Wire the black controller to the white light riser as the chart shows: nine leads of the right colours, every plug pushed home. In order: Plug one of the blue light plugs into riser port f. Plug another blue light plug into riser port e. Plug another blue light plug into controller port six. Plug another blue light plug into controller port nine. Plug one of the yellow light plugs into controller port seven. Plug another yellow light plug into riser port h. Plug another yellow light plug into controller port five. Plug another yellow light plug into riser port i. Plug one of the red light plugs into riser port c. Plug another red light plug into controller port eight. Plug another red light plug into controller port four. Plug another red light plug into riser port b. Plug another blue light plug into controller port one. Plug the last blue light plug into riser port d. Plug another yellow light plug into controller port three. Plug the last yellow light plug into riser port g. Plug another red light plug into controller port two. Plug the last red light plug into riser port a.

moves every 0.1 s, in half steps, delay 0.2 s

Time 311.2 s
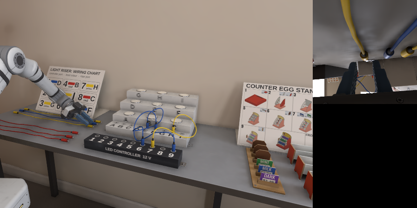C516 R419603489580553471534500594025e368518431

hold
hold
R500502500500500500475
hold
hold
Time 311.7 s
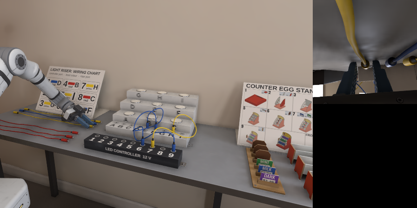C516 R419604489580553471534501594025e368519431

hold
hold
R501502503
hold
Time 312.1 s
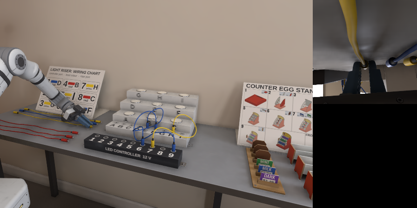C516 R419604489580553471534501594012e368519431

hold
R502490501
R504472500504500502500
R511442496509506504500
R517418490516512507500
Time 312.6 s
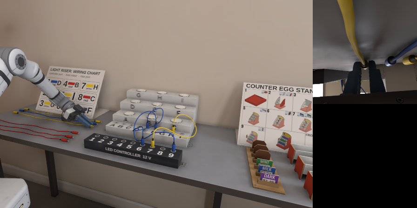C516 R420602489579554472534500594012e369517430

R533408486526522511500
R547406479534528517500
R559416476538530519500
R564424469539532520500
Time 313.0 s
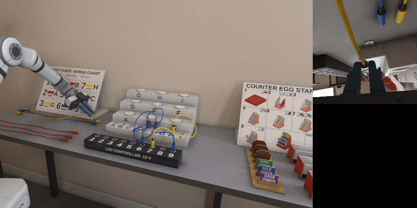C516 R426584487570565471548487587012e373506419

R570434466541532521500
R573440460541532521500
R571446453542532519500
R570454450542532519500
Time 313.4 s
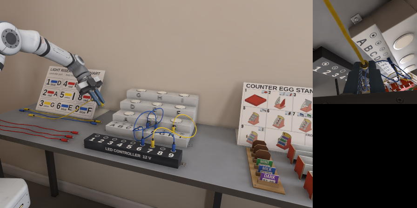C516 R441569479553582479569472566012e382497405

R570458441541530521500
R568462436539530520500
R564468430539532520500
R561474427541532521500
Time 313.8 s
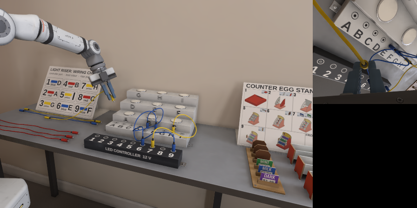C516 R456560467537593496586467538012e387490390

R559480421541532521500
R555484417539532520500
R548492416540532518500
R543500418542532519500
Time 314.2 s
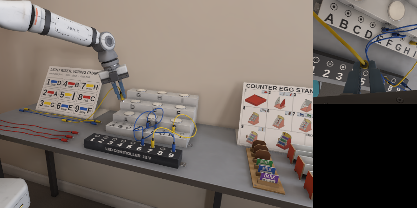C516 R468556450524595518596474506012e388485375

R535512426541532521500
R530526439538530519500
R521548457530526516500
R511570474525520513500
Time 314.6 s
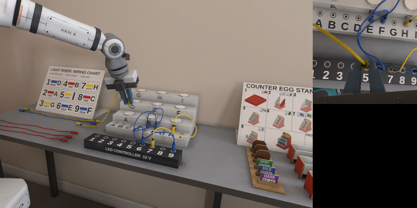C516 R476558434518589541597491478012e387483365

R505592489515510507500
R503602497505504502500
R501592503
R503574503
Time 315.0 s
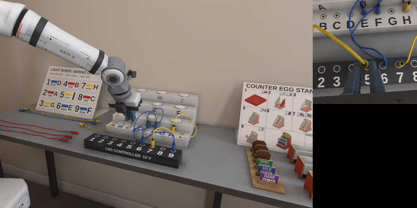C516 R478576431517585550595500468012e393485365

R505548502
R505526502
R504510502
hold
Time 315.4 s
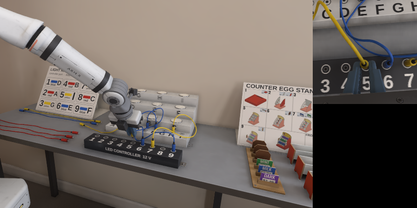C516 R479588431517585550595500468012e398487368

hold
hold
R498506499
R496512498
R498516499
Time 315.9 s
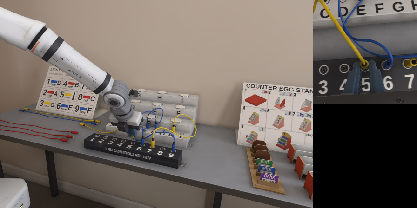C516 R479589431517585550595500468012e399487368

R500514500
R500516500
R500518500
R500520500
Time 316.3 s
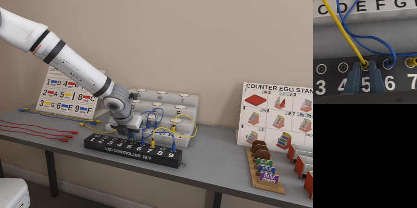C516 R479592431517585550595500468012e400488369

R500524500
R500522500
hold
R500504500
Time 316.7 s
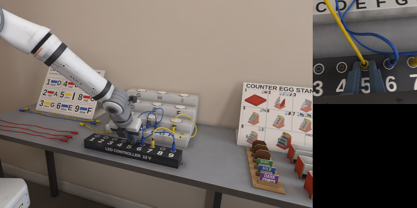C516 R479595431517584551595500468012e402489370

R500498500
R498496499
hold
hold
